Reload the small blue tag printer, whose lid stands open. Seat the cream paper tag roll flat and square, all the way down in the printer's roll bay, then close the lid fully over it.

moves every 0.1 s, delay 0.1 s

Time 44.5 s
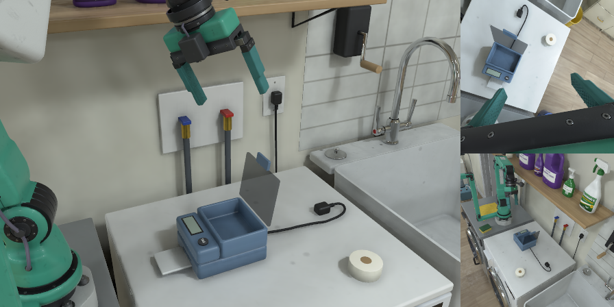C527 R498566422540591507583468454110

hold
R504504501499498500500
R509511502498495500500
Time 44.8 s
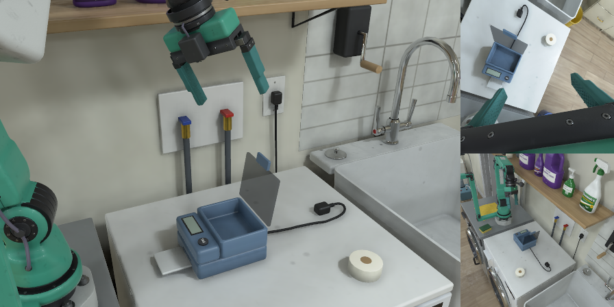C527 R498566422540591507583468454110

R518523501495489499500
R527534500492482498500
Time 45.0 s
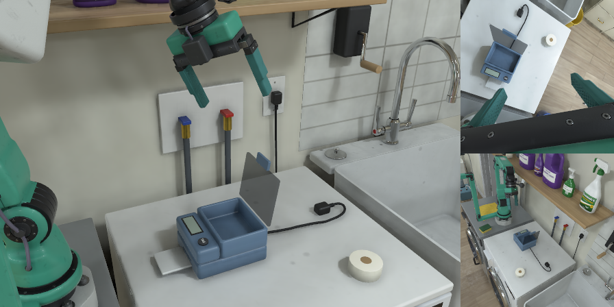C527 R501569422540592507585467459110

R535543496488475497500
R539549492485469497500
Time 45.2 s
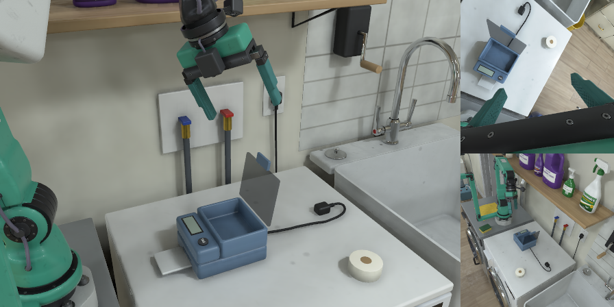C527 R506575422540591507589463472110

R541551488482464497500
R542552487480460497500
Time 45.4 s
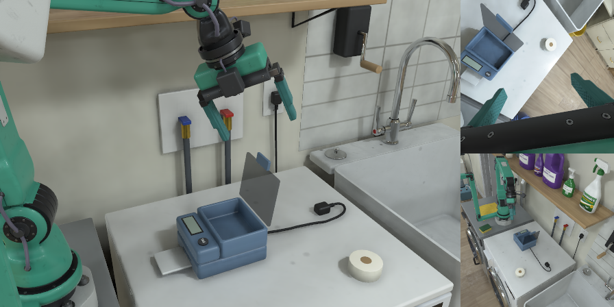C527 R513584420540591506592460493110

R542552487479457497500
R540551488478455497500
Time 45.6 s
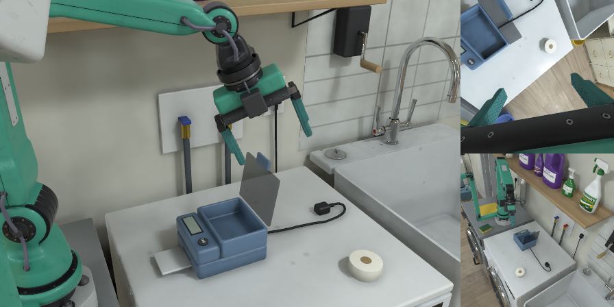C527 R518590419540591505590459513110

R539550491478455497500
R538549494479454497500
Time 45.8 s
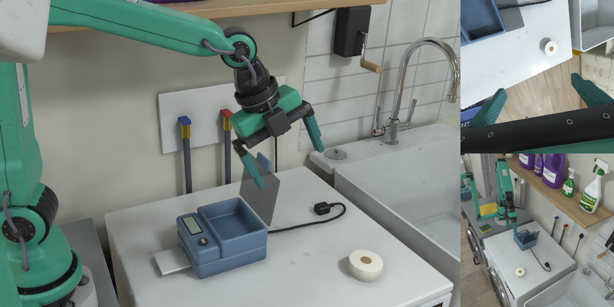C527 R526601416541591504580462547110

R538548499479454497500
R537548503479454497500
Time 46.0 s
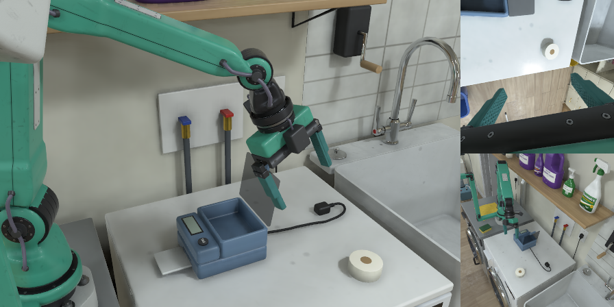C527 R533609416541591504564469570110

R537550508480454497500
R537551513480454498500
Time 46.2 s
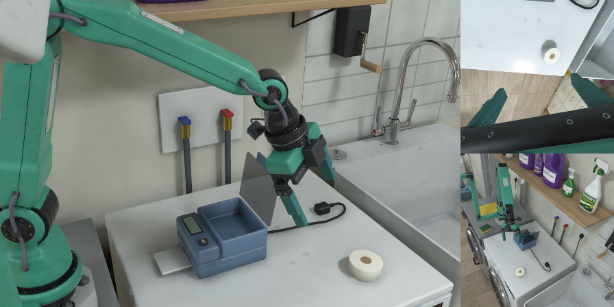C527 R539617417541591504543477587110

R537553517481456498500
R537553521483459497500
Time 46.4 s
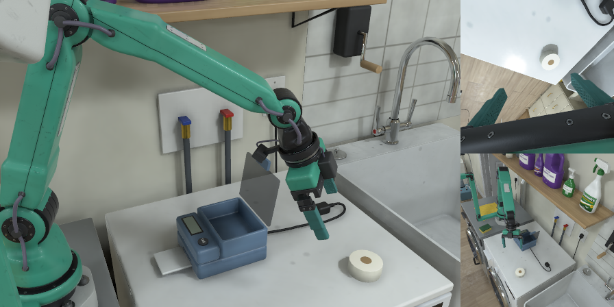C527 R543623419541591504525485596110

R535553523487467497500
R532551522491476498500
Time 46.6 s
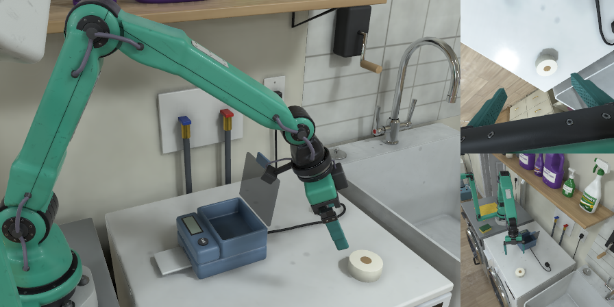C527 R551634423541591505497496600110

R526544519495486499500
R519535513
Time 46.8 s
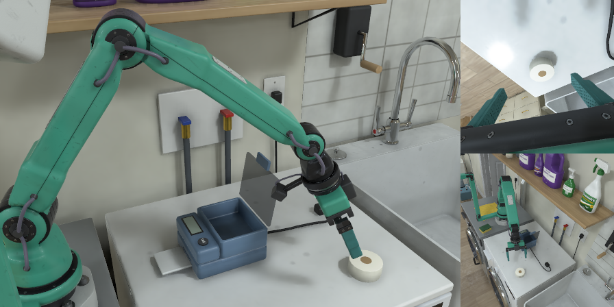C527 R555640426541591506488499599110

R512523508
hold
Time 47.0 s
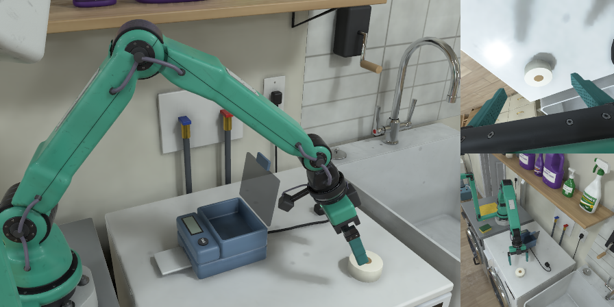C527 R558647428541591506485500599110

hold
hold
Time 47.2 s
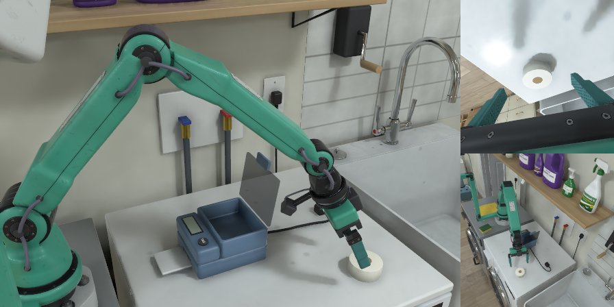C527 R559648428541591506485500599110

R500500500
hold
R501501500500500500493
R506505500
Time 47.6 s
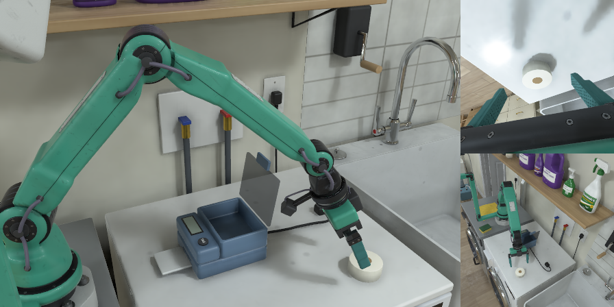C527 R559648428541591506485500599110

R512510500500500500485
R517519500
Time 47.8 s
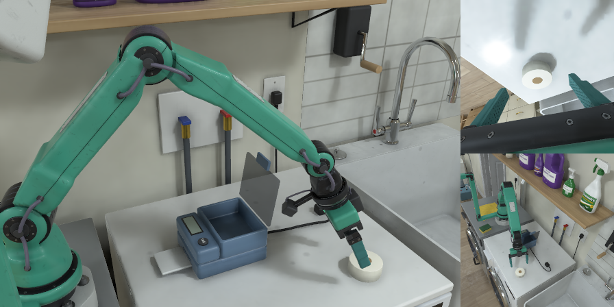C527 R560649428541591506485500599095

R519527500500500500495
R518530501
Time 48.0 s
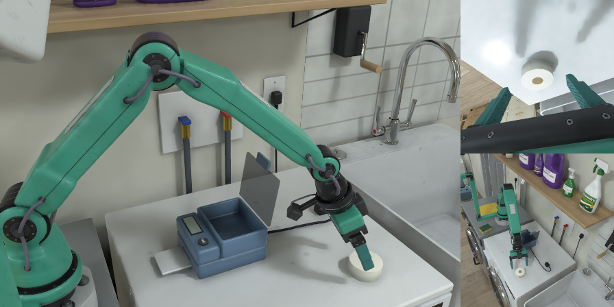C527 R563653428541591506485500599090

R515529501
R512524501
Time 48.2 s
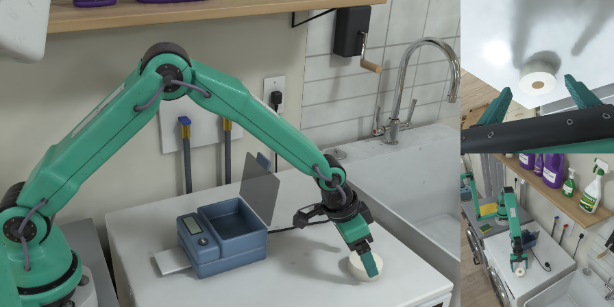C527 R566658429541591506485500599090

R508518501
R505511501
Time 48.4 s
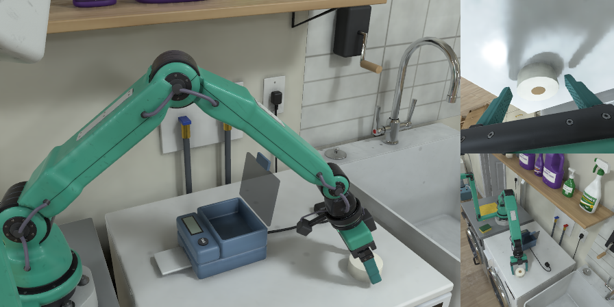C527 R568662429541591506485500599090

R502506501500500500497
hold
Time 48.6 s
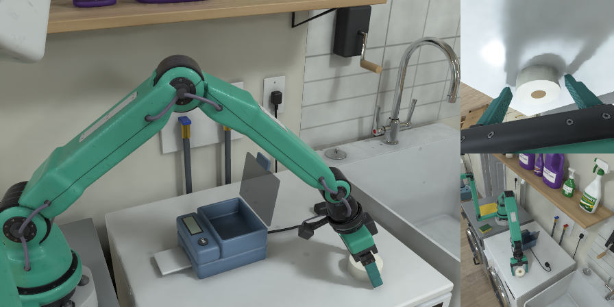C527 R568663429541591506485500599090

hold
hold
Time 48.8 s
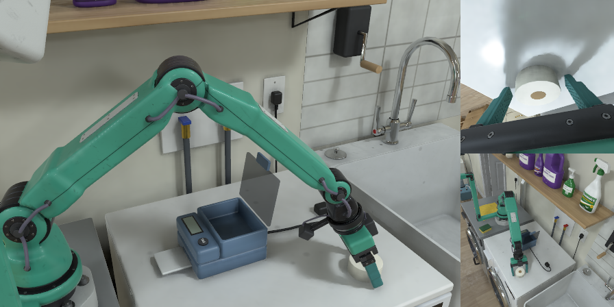C527 R568663429541591506485500599087

R500500500500500500473
hold
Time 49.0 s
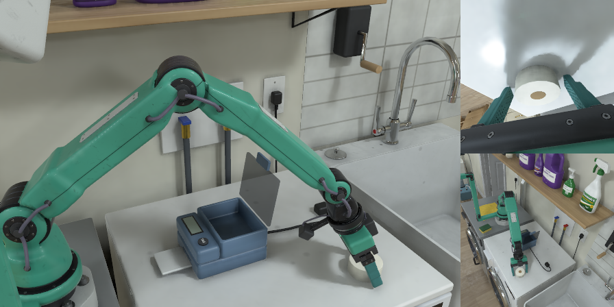C527 R568663429541591506485500599067

hold
hold
hold
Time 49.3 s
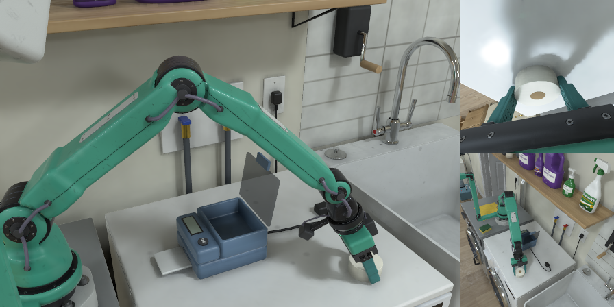C527 R568663429541591506485500599067

R500499500500500500490
hold
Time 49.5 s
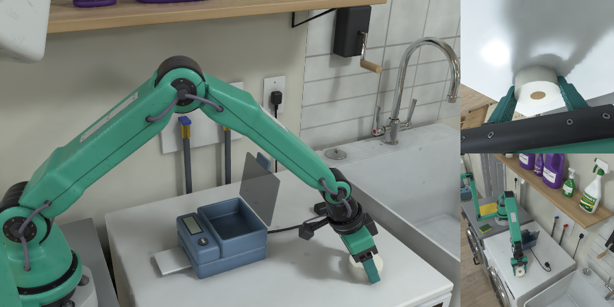C527 R568663429541591506485500599066

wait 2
R500499500
R500492499
R498482499
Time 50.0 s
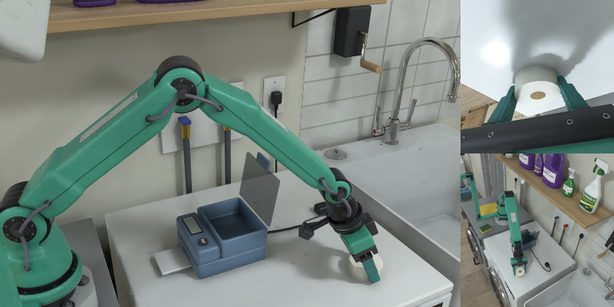C527 R568663429541591506485500599066

R494467497
R486456495
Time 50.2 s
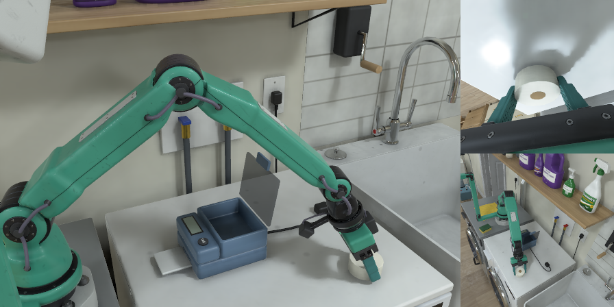C527 R568660429541591506485500599066

R475450490500501500500
R463451487
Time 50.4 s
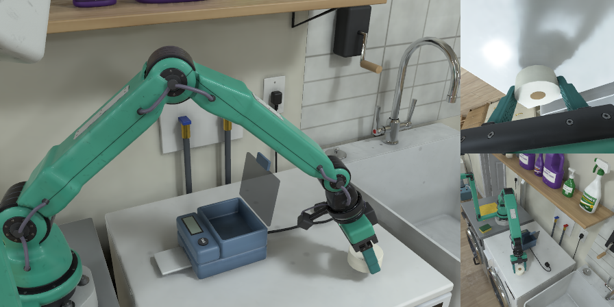C527 R567654428542591506485500599066

R451458484500502500500
R443467483500502500500
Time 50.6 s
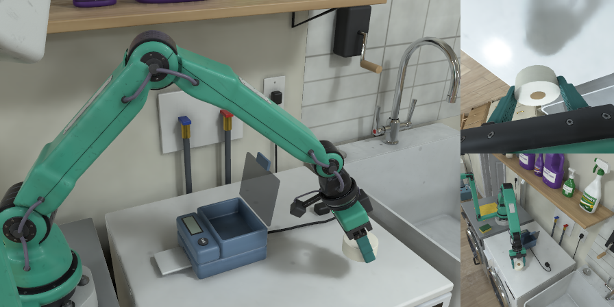C527 R560644426542591506486500599066

R437475483500502501500
R434482485
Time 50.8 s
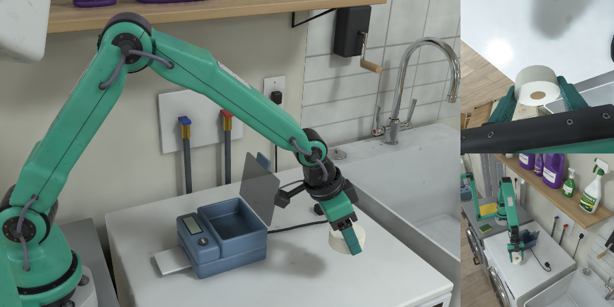C527 R550639423542590505487500599066

R432487489
R431491493
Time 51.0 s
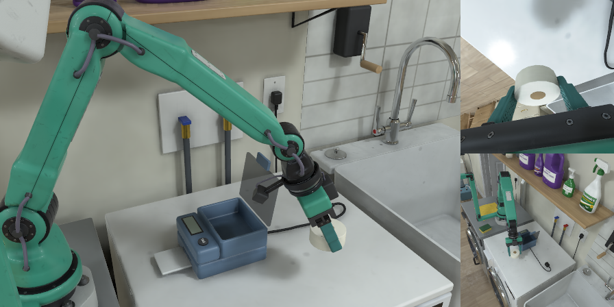C527 R539635421542591505488500599066

R430494499500498500500
R430497506500496500500
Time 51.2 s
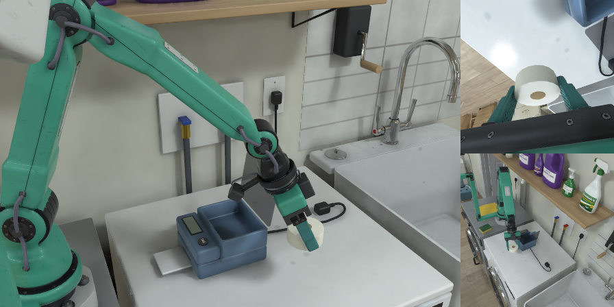C527 R528634419542591505488500599066

R431498515500493500500
R433499523500490501500
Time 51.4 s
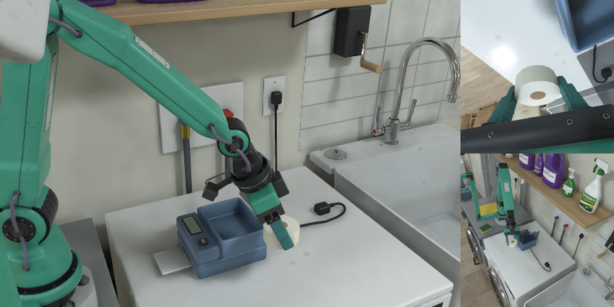C527 R516633420542590506485500599066

R436500532500487501500
R440501540500484501500
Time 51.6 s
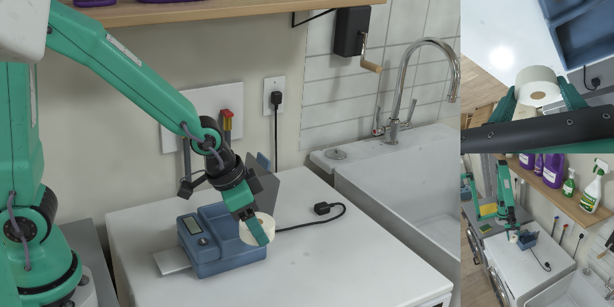C527 R506633424542590508480500598066

R447501546500481501500
R455501547500481501500
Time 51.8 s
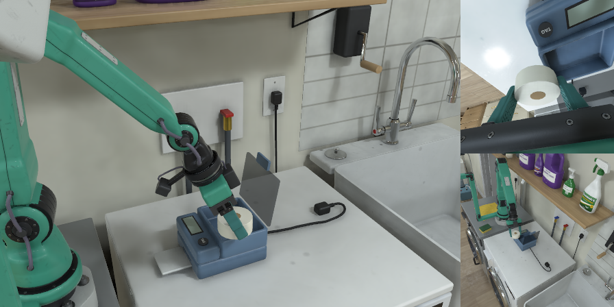C527 R498633428541591511474500596066

R465501541500483501500
R475501533500487500500
